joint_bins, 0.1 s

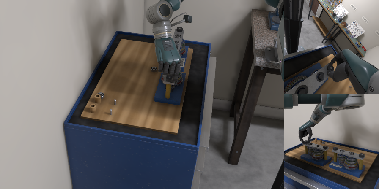R joints 91 43 -107 104 125 -59 -75, 419 -48 121, -2 1 -100, -50 86 2, 8, tips 14 31 124, 17 63 125, 7 45 63, -10 43 56, -22 41 51. Torso joints 863. Base. Camera 334 950 831, 14 -77 -62, -98 -21 3

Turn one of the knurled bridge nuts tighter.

128 128 128 128 128 129 129 0 128 128 128 128 128 128 128 128 128 128 128 128 128 128 128 128 128 128 128
